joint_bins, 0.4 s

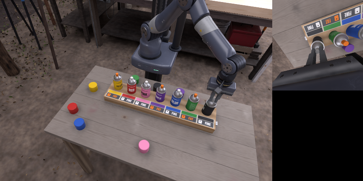R joints -54 47 67 0 66 54, 378 440 152, 1 0 -100, 0 -100 0, 14. Torso joints 554. Base. Camera 1019 263 820, -62 -23 -75, -37 93 2

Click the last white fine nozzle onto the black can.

128 124 125 128 136 128 74 128 128 128 128
